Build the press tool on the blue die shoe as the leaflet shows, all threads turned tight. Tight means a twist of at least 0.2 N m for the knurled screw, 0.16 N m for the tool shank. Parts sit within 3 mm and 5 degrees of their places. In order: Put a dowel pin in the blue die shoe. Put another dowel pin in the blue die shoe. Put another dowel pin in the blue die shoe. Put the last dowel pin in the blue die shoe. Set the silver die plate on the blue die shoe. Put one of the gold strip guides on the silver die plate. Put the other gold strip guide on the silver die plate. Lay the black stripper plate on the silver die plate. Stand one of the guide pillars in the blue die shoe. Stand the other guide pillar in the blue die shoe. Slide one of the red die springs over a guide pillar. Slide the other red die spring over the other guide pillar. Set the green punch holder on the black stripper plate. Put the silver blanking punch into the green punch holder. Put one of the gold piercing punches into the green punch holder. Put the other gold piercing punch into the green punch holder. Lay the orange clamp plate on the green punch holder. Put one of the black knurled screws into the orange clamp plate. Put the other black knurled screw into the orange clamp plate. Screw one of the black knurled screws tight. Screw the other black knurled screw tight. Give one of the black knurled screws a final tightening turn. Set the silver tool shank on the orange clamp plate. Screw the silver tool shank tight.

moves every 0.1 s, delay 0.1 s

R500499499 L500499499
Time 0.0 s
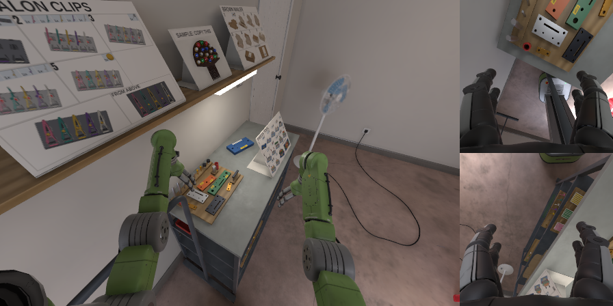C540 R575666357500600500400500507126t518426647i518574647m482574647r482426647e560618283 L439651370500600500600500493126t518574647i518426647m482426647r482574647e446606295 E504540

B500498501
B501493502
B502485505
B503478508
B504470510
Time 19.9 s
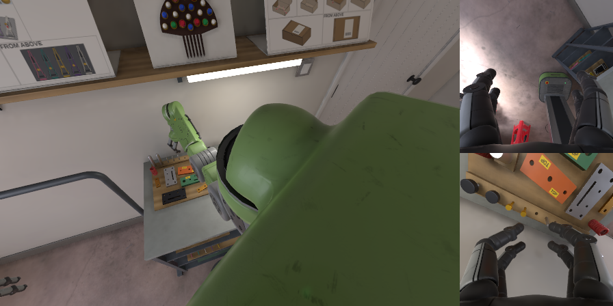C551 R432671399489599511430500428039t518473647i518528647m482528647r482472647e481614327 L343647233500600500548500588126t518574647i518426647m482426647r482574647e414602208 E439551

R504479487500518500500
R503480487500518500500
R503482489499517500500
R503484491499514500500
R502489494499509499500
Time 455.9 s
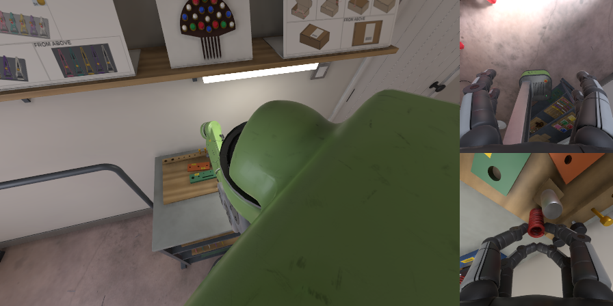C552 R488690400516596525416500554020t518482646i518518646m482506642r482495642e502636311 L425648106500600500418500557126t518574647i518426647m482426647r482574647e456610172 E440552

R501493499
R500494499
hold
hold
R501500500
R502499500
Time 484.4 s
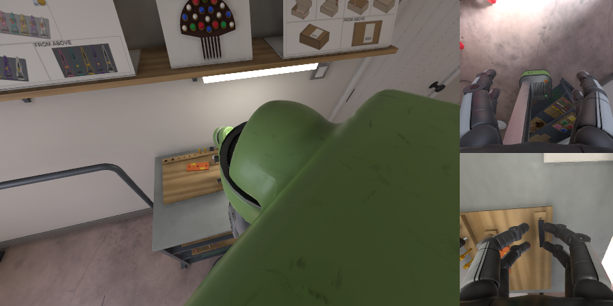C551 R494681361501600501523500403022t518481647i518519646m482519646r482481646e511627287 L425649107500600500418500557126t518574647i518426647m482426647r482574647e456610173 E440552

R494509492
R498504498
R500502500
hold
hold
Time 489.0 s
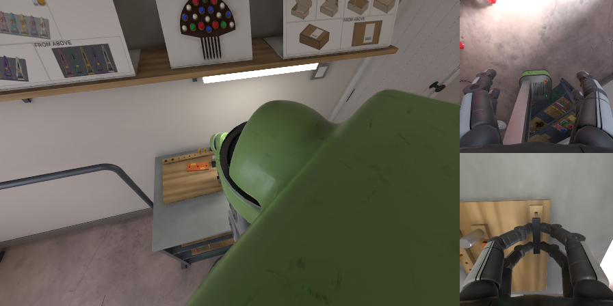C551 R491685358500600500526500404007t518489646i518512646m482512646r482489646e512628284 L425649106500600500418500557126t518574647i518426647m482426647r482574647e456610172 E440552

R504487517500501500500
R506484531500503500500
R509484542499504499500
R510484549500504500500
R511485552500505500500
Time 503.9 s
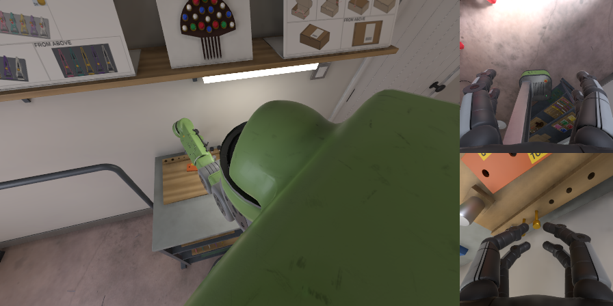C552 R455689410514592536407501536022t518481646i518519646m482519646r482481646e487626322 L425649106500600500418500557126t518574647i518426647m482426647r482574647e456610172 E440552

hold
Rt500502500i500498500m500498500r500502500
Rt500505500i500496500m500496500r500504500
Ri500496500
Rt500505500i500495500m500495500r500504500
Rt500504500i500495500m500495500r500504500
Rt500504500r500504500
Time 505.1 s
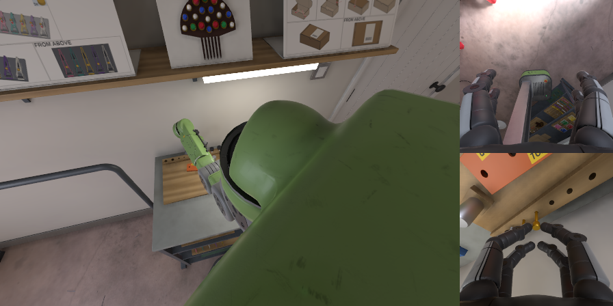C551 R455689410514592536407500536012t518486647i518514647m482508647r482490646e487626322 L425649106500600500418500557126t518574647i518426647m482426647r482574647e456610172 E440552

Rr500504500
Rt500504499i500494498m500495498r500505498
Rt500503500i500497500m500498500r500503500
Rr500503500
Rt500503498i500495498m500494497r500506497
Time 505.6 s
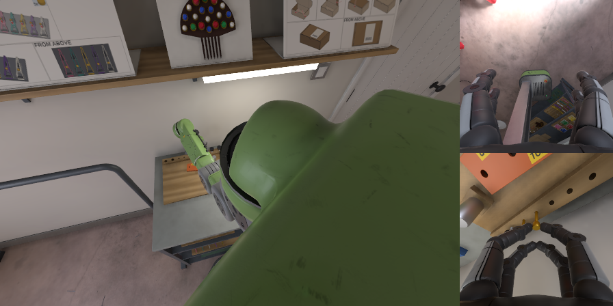C552 R455689410514592536407500536010t518487647i518513647m482506647r482493647e487626322 L425649106500600500418500557126t518574647i518426647m482426647r482574647e456610172 E440552

Rt500506496i500489495m500488494r500511494
Rt500508496i500486494m500485493r500514493
Ri500488495r500513494
R501498499
R501495499
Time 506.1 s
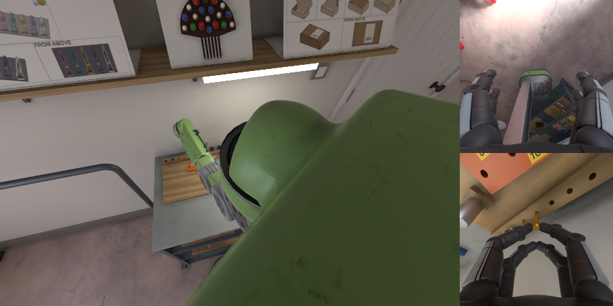C552 R455689410514592536407500536008t518488646i518512646m482505647r482494646e487626322 L425649106500600500418500557126t518574647i518426647m482426647r482574647e456610172 E440552

R501491499
R500488499
R501488500
R501489500
R501493500
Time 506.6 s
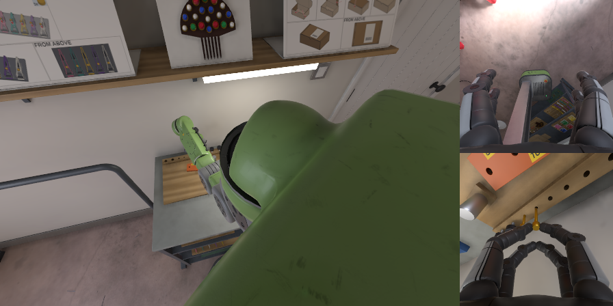C551 R455684410514592536407500536008t518488646i518512646m482505647r482494646e487625322 L425649106500600500418500557126t518574647i518426647m482426647r482574647e456610172 E440552

R501497499
hold
hold
R502488499
R505476499501499500500
R516465497501498500500
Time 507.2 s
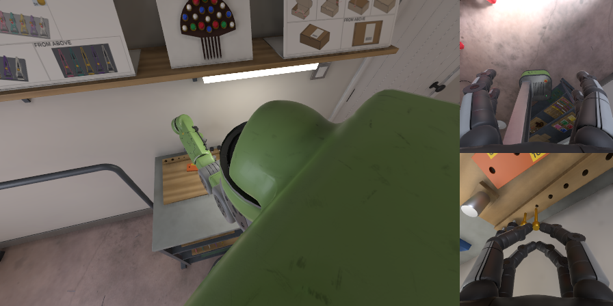C552 R456683410514592536407501536008t518488646i518512646m482505647r482494647e487625321 L425649106500600500418500557126t518574647i518426647m482426647r482574647e456610172 E440552

R529462493500497500500
R541467491499496500500
R550476489499496500500
R555485489499495499500
R556492489499495499500
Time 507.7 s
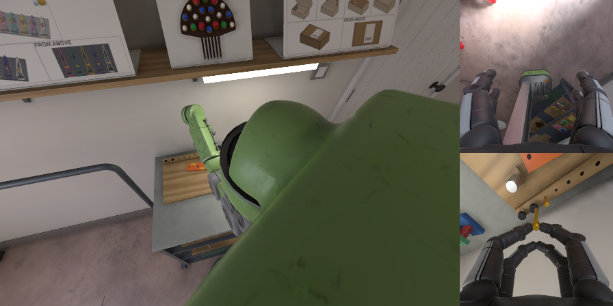C551 R472665407511592537404499530008t518488646i518512646m482505647r482494647e496628316 L425649106500600500418500557126t518574647i518426647m482426647r482574647e456610172 E440552

R557496490500495499500
R558497491500495499500
R558497493499494499500
R558497496499494499500
R558498499500495500500
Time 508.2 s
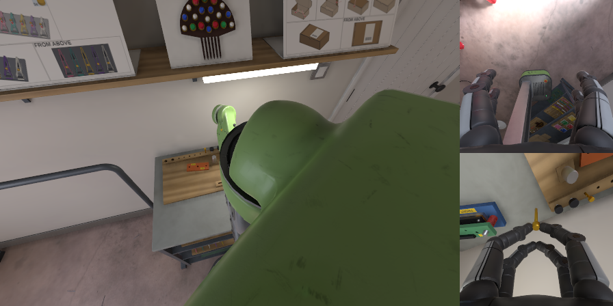C551 R501662402507592538402500519008t518488646i518512646m482505647r482494647e509632307 L425649106500600500418500557126t518574647i518426647m482426647r482574647e456610172 E440552

R558497502500495500500
R558497504500495499500
R557497507500495499500
R556497510500494499500
R556497511500494499500
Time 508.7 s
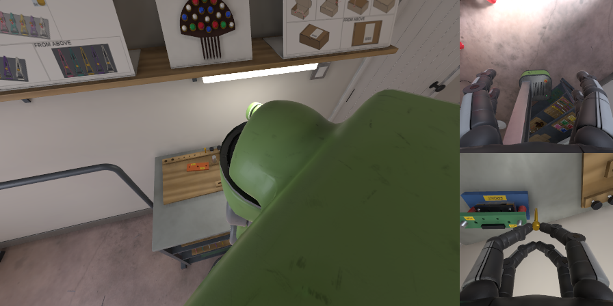C551 R532660403503592539400500509008t518488646i518512646m482505647r482494647e518631309 L425649106500600500418500557126t518574647i518426647m482426647r482574647e456610172 E440552

R556499512500495499500
R555503512500495500500
R548508510500496500500
R539511508500497499500e518488510 Le500501500
R524511505501498499500
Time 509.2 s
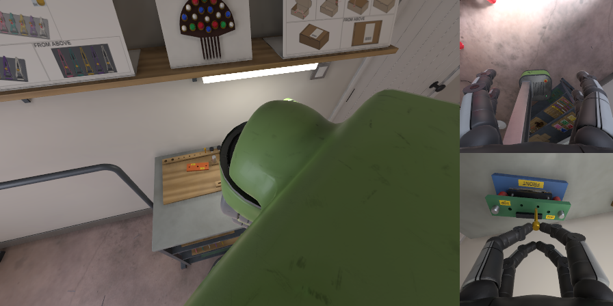C552 R561662410499592538400500498008t518488646i518512646m482505647r482494647e531625318 L425648106500600500418500557126t518574647i518426647m482426647r482574647e455610172 E440552

R510509502
R501507499
hold
R498500499
hold
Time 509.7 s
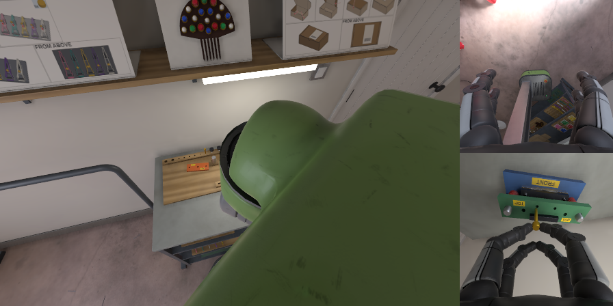C551 R567667411499592539400500497008t518488646i518512646m482505647r482494647e534625320 L425649106500600500418500557126t518574647i518426647m482426647r482574647e455611172 E440552

hold
hold
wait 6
R499499499
hold
hold
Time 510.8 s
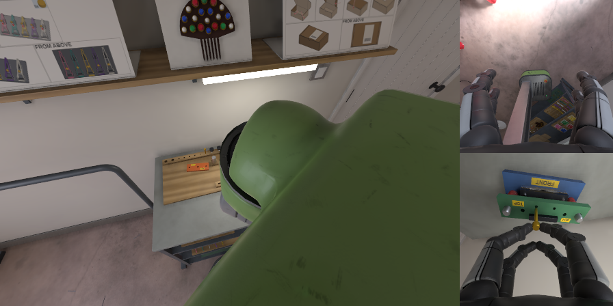C552 R567667411499592539400501497008t518488646i518512646m482505647r482494647e534625319 L425649106500600500418500557126t518574647i518426647m482426647r482574647e455611172 E440552

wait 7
R500501500499500500500
R500503500
R499503500
R499502499
R500502499
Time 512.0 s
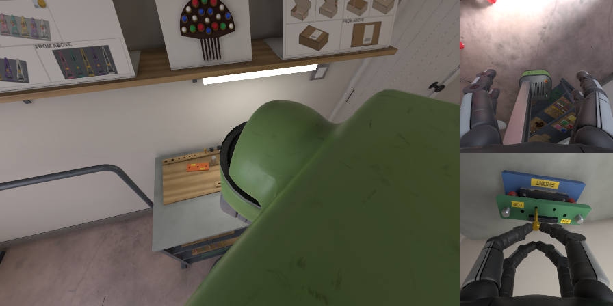C552 R567668411499593538400501497008t518488646i518512646m482505647r482494647e534625320 L425649106500600500418500557126t518574647i518426647m482426647r482574647e455611172 E440552

R500502499
R500502499
R500502499
hold
hold
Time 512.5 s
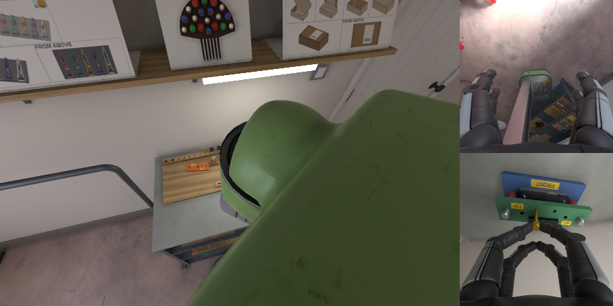C551 R567670411499593538400501497008t518488646i518512646m482505647r482494647e534625319 L425649106500600500418500557126t518574647i518426647m482426647r482574647e455611172 E440552

hold
hold
hold
R499505499
R499511499
R500515500
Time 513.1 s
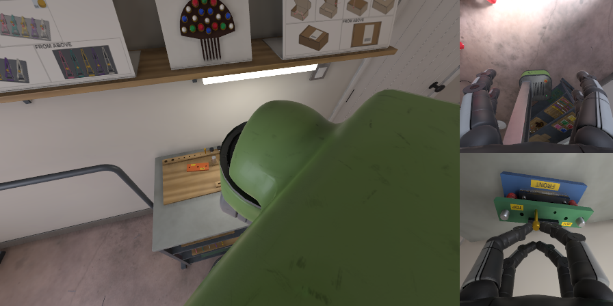C551 R567671411499593538400501497008t518488646i518512646m482505647r482494647e534625319 L425649106500600500418500557126t518574647i518426647m482426647r482574647e455611172 E440552

R500515500
R500515499
R500513499t500506498i500491497m500490495r500510496
R500508499500500499500t500502500i500497499m500497499r500503499
R499502499t500499500i500501500m500501500r500499500
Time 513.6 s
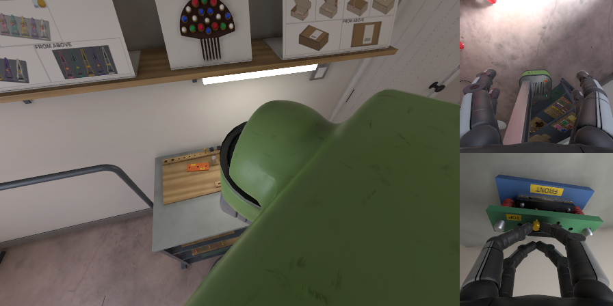C552 R567679411499593538400501497008t518488646i518512646m482505647r482494647e534627319 L425649106500600500418500557126t518574647i518426647m482426647r482574647e455611172 E440552

Rt500499500i500501500m500501500r500499500
Rt500498500i500502500m500502500r500498500
Rt500498500i500502500m500502500r500498500
Rt500494500i500506500m500507500r500493500
Rm500512500r500490500
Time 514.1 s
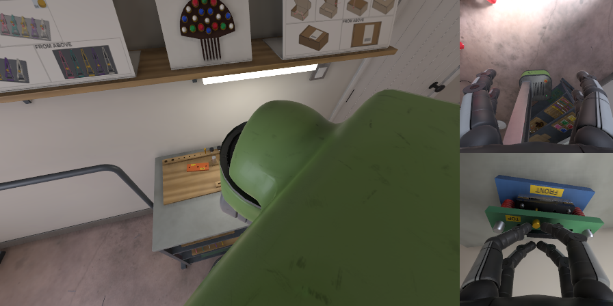C551 R567679411500593538400501497014t518485647i518515647m482508647r482491647e533627319 L425649106500600500418500557126t518574647i518426647m482426647r482574647e455611172 E440552

Rt500497500i500503500
Ri500501500
R500498499
R500493499m500501499
R500489499
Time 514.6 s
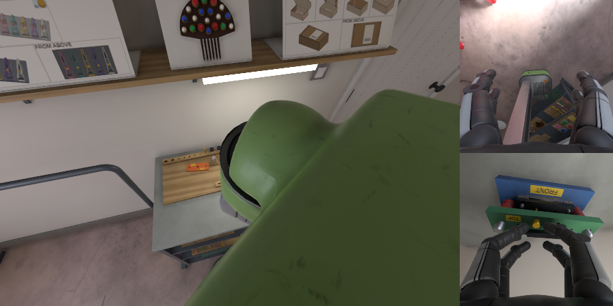C552 R567679411500593538400501497022t518481647i518519647m482519647r482482647e533627319 L425649106500600500418500557126t518574647i518426647m482426647r482574647e455611172 E440552

R500492499
R500497499
R500499500
hold
hold
hold
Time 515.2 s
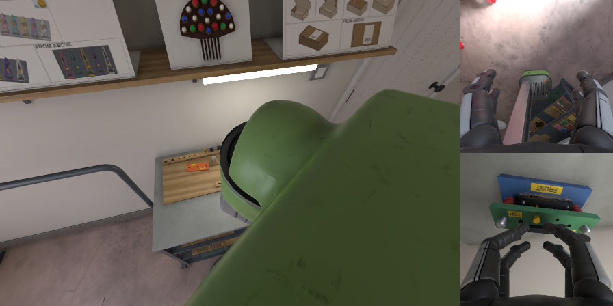C552 R567676411500593538400501497022t518481647i518519647m482519646r482481647e533627319 L425649106500600500418500557126t518574647i518426647m482426647r482574647e455611172 E440552

R498489499
R495478498
R485470496500501500500
R473468493500502500500
R460477491500504500500
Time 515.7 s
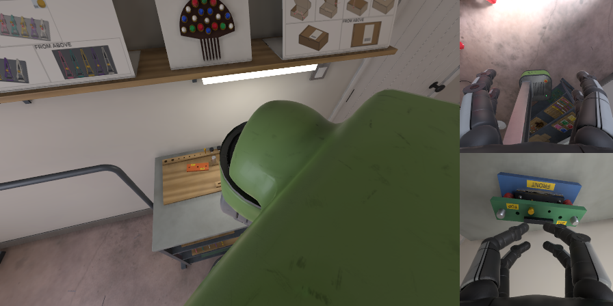C552 R562667410500592538400501498022t518481647i518519647m482519646r482481647e532626318 L425649106500600500418500557126t518574647i518426647m482426647r482574647e455611172 E440552

R451489489500505501500
R447500488500505501500
R447507488500505500500
R447511490500505500500
R448512492500505501500
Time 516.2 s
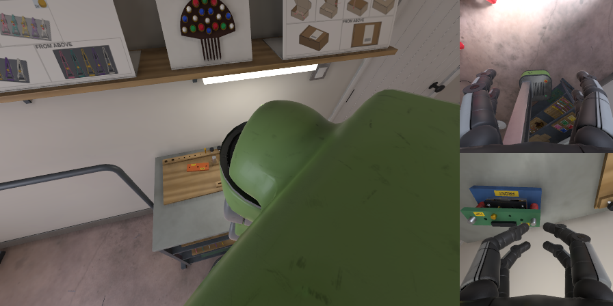C551 R537664405504592539400502507022t518481647i518519647m482519646r482481647e521631310 L425649106500600500418500557126t518574647i518426647m482426647r482574647e456611172 E440552

R448513494499505501500
R448513496499505501500
R448512500500505501500
R447512503501504501500
R448511505501504501500
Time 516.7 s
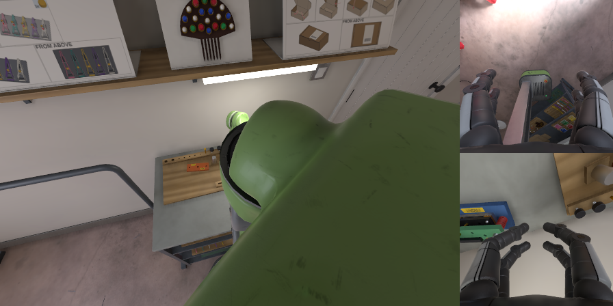C551 R509671403507592538401501517022t518481647i518519647m482519646r482481647e512634305 L425649106500600500418500557126t518574647i518426647m482426647r482574647e456611172 E440552

R449512507500505500500
R449511510500505501500
R449512512500504501500
R450513512501504501500
R452513512501505501500
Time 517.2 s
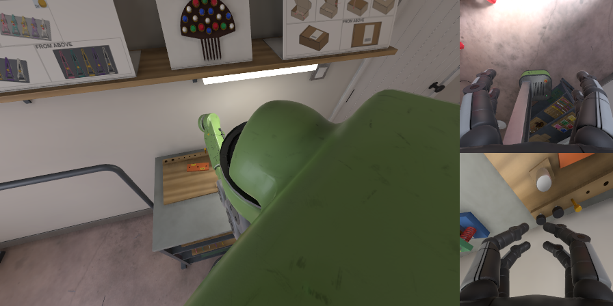C551 R481678408511592537403501525022t518481647i518519647m482519646r482481647e502632312 L425649106500600500418500557126t518574647i518426647m482426647r482574647e456611172 E440552

R458513510500504501500
R467512508500503501500
R481510504
R492507502
R499504500
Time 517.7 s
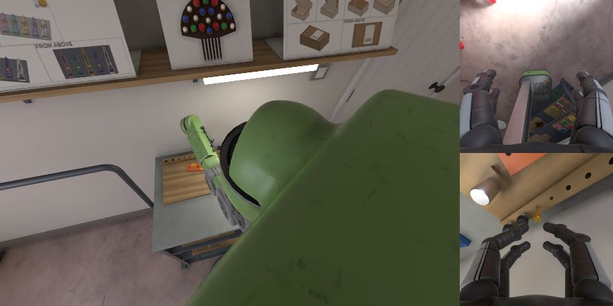C552 R464685412513592536405501531022t518481647i518519647m482519646r482481647e491627320 L426649106500600500418500557126t518574647i518426647m482426647r482574647e456611172 E440552

hold
R501500499
hold
hold
hold
